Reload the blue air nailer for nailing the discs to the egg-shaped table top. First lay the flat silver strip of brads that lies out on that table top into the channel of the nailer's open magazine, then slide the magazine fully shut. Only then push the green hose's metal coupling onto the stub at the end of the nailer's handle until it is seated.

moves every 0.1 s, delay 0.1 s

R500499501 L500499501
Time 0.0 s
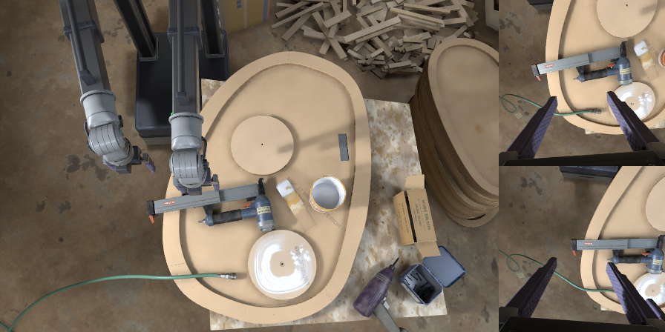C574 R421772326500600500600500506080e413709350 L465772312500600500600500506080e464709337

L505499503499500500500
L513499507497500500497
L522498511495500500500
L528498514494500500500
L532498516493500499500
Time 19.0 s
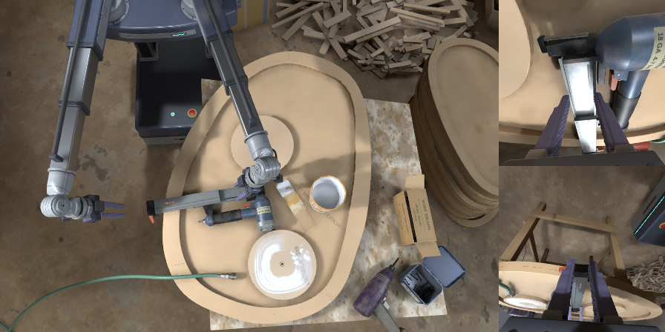C574 R392841309552585509482500598021e361787328 L489845326462592490517497401039e504787356

L500487500500499512500
L498482497499491516500
L495480494497481516500
L495483493497472512500
L496489493498468507500
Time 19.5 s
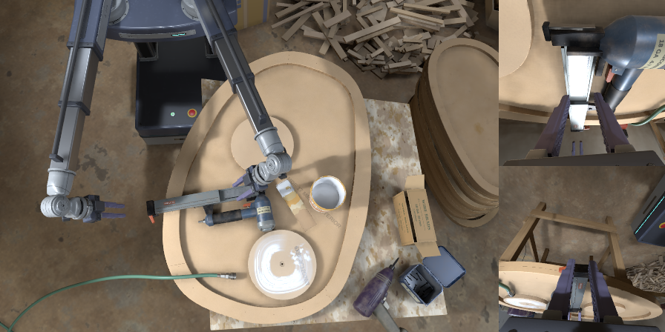C574 R392841309552585509482500598021e361787328 L488839325446582480534499406039e511787359

L497494492499466503500
L498497492499466501500
L500498493500466500500
L500498494500466500500
L501498494500465499500
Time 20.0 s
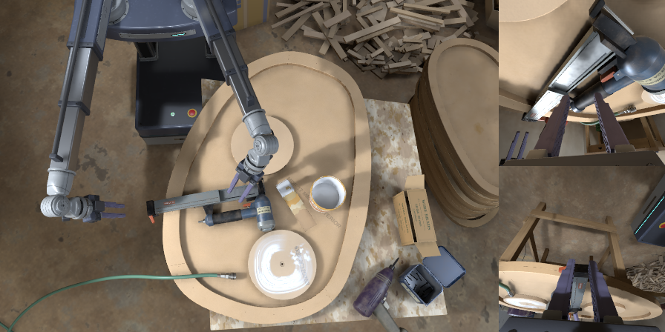C574 R392841309552585509482500598021e361787328 L487837320466579449584501445039e499787376

L501498494500465499500
L501498494500465500500
L500498493500465500500
L500499494500465500500
L501499494500465500500
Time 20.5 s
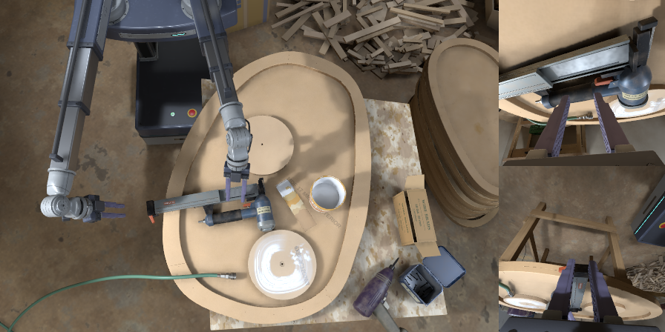C574 R392841309552585509482500598021e361787328 L487837317498579439600500496039e485787380

L501498495500465500500
L501498495500465500500
L501498496500465500500
L501499496500465500504
L501499495500465500500
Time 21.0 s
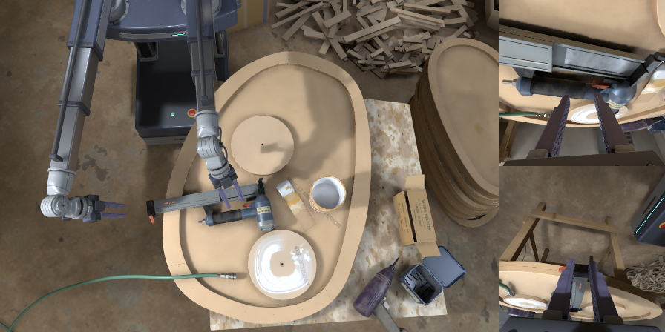C574 R392841309552585509482500598021e361787328 L488837315533579448585500553039e467787373

L502499493500465501509
L503499492500465501500
L502500491500465501504
L502500492500465501500
L501500492500465501505
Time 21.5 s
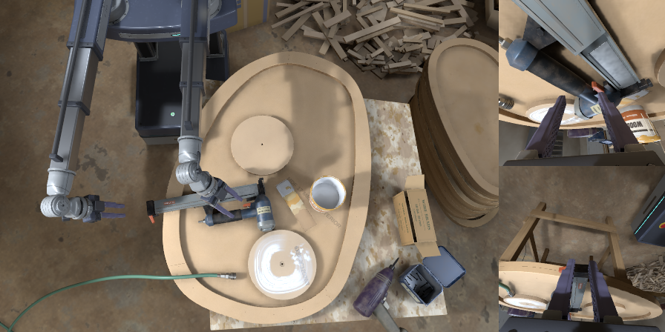C574 R392841309552585509482500598021e361787328 L488838311555580476539500592052e455787353

L501499492500465501500
L500499492500466501500
L500499494501474501500
L500499497501483501500
L500498500500492500500
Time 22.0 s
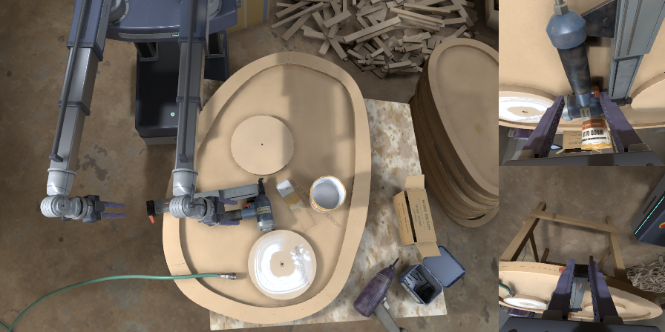C574 R392841309552585509482500598021e361787328 L489838307559580508487500599057e452787328

hold
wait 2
L500499500
hold
R500499501
R500503501e500505500 L500504501e501505500
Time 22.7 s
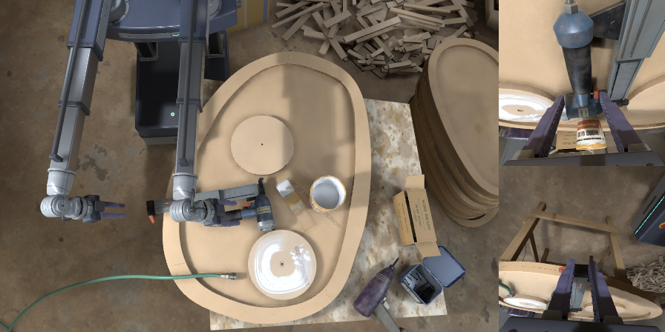C574 R392841309552585509482500598021e361787328 L488838306559580510483500599057e452787325

R500511501e500512500 L500511501e500512500
R500517501e500518500 L500517501e500518500
R500516501e500517500 L500516501e500517500
R500509501e500510500 L500509501e500510500
hold
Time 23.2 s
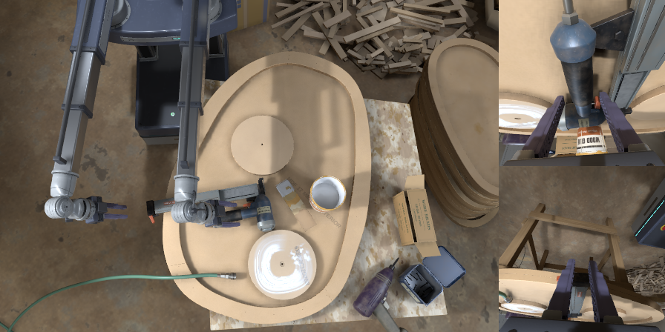C574 R392847309552585509482500598021e361793328 L488844307559580510483500599057e452793325

hold
L501497501500500499500
L501497501
L501502501499500503500
L501509501499500508500
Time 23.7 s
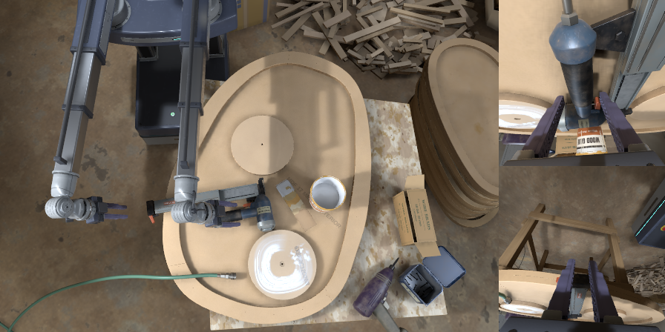C574 R392847309552585509482500598021e361794328 L489845307558581510483500599057e452794326

L501513501498500512500
L500512500498500512500
L500509500498500510500
L500506501498500507500
L500503501499500504500
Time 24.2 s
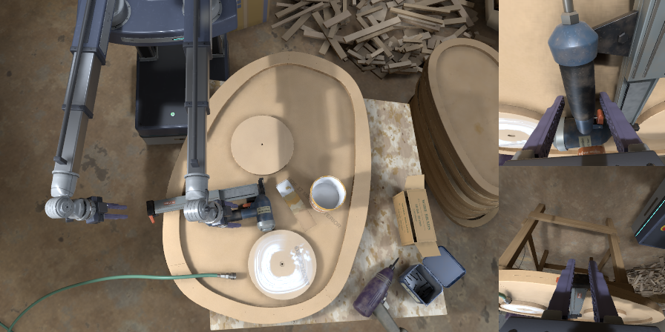C574 R392847309552585509482500598021e361794328 L489850307544589508483500599057e460794327

hold
hold
L500499501500500500460
L500499501500500500460
L500499501500500500460
hold
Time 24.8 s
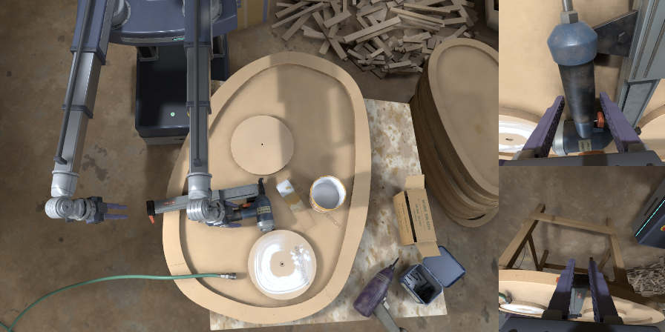C574 R392847309552585509482500598021e361794328 L489851307542590507483500599052e462794327

L500498500500500500460
L500498500500500500461
R501498501
R508496502500500498500 L500496501500500498500
R516493504501500496500 L501494501501500495500
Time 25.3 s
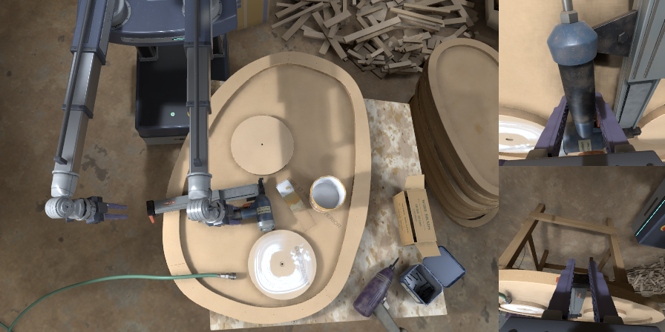C574 R393847309553584509482500598021e361794329 L489851307542590508483500599039e461794327

R522491506501500494500 L501490502501500492500
R523489507501500493500 L501488502501500491500
R521489506501500494500 L500489503502500492500
R515491504501500495500 L500488502502500494500
R508494503
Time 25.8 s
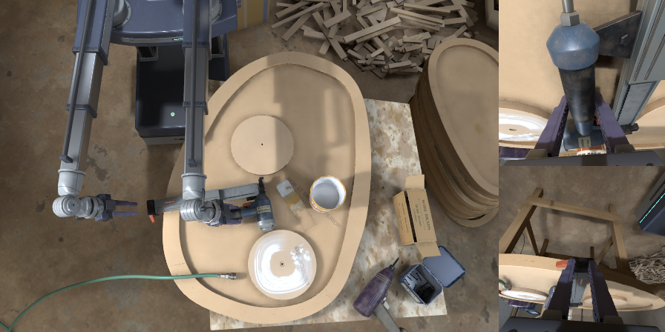C574 R403844311560579511482500598021e365794330 L489848307551586509483500598039e457794327

L499493501501500497500
hold
hold
hold
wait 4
R506501501499499501500
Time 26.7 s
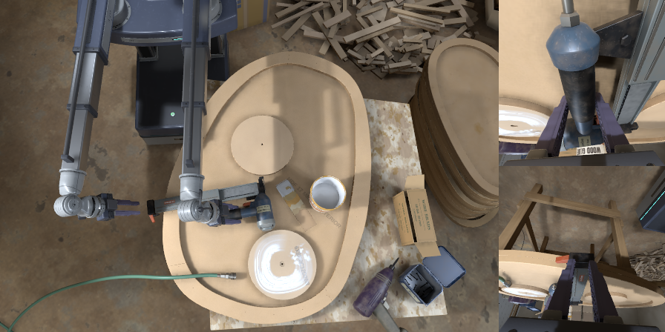C574 R404843312562578511482500598021e366794330 L489847307553584509483500598038e456794327

R513503501499498503500
R524505502499498505500
R531505503499498505500
R536503506499498503500
R537500507
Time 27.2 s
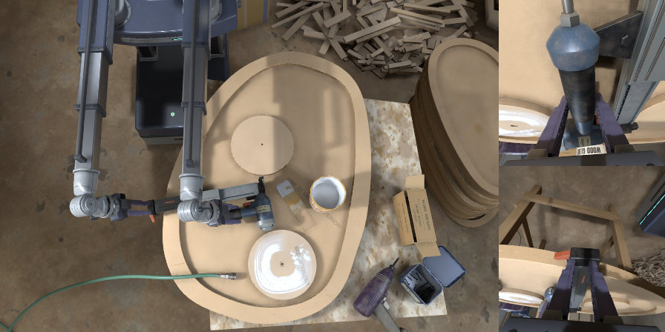C574 R414846312556582512480500598021e376794330 L490847307554584510482499598039e456794327

R541499509
R499499500500500500500 L500496501501500499500
hold
hold
hold
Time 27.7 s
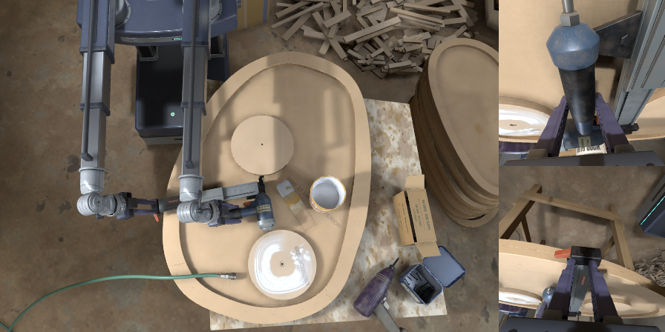C574 R417846313555583511479501598021e381794331 L490846307554583511482498598039e456794326

hold
R500498500 L500496501
R500495500 L500492501
R500490500e500492499 L500488501e499492499
R499488501e499491500 L500486502e502491500
hold
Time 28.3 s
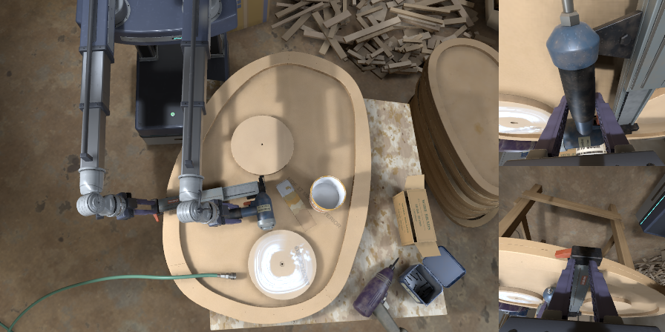C574 R417844313555583512479500598021e381792331 L490844307554583511482498598038e456792326

L499494501
hold
hold
hold
R493500501500501501500
R486502500500502503500
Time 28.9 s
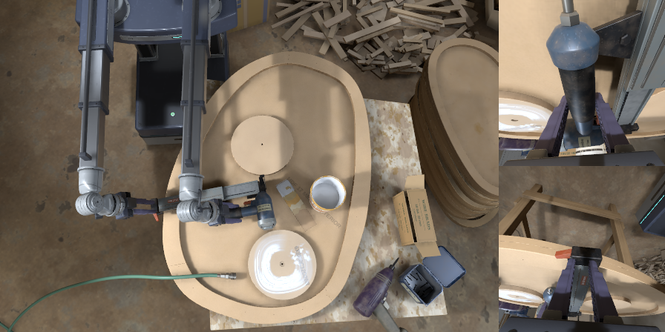C574 R417843313555583511479500598021e381791331 L490843307554583511482498598038e456791326

R480504499499503505500
R480504499499503505500
R486500501500502502500 L499499501500500502500
R493496502500501498500 L498503501499500506500
R498492502501500495500 L498506500498500508500
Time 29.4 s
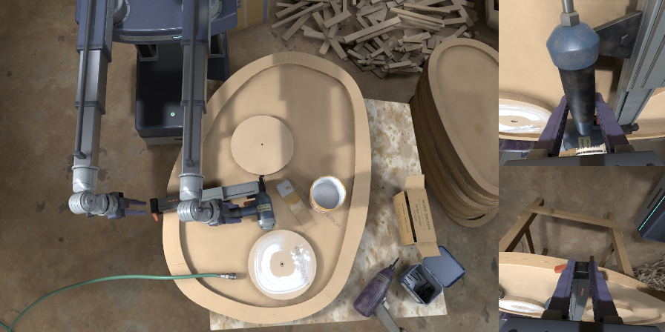C574 R409845312551586509483500599021e377791332 L490844307552585511483499598038e456791326

R498491502501500493500 L499506500498500509500
R498491501501500494500 L499504501499500507500
R499493502500500495500 L498502501499500506500
hold
hold
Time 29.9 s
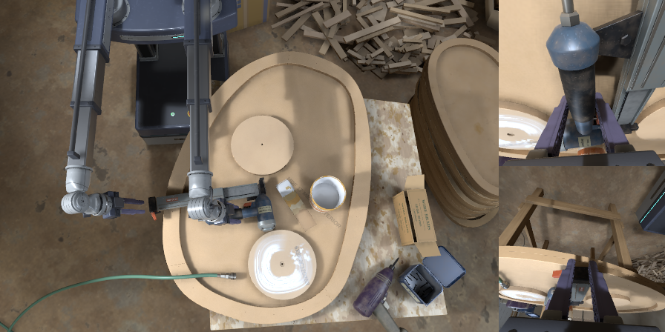C574 R408842312558581510483500599021e372790332 L489848307540591507483500599039e462790328

L500496501
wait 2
R506498502
R514499503
R526500505500500500500
R533500507500500501500
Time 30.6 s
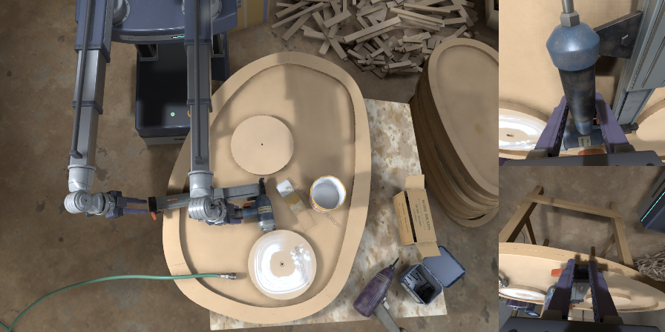C574 R412842313558581510483500599021e374790332 L489848307540591507483500598038e463790328

R538500508500500501500
R540501508500499501500
R541501508500499501500
R539500507500500501500
R534500507
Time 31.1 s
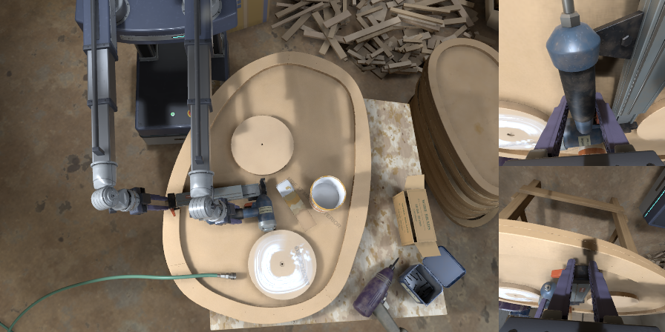C574 R430843316555583510483499599021e390790335 L490848307540591507483500599039e463790328

R528499506499500500500
R520499504
R515499504
R511499503
R511499503
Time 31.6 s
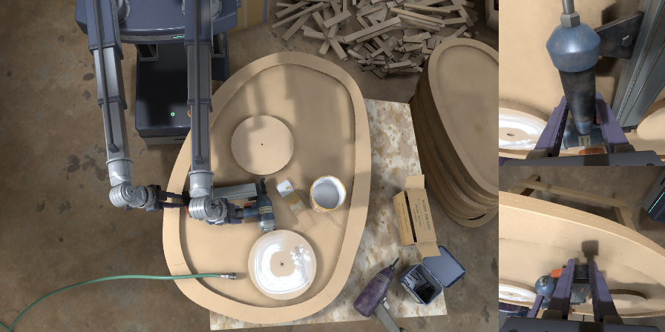C574 R441843318554584509483500599021e401790337 L490848307540591507483500599038e463790328

R511499503500500500500
R512499503
R509498503500499499500
hold
hold
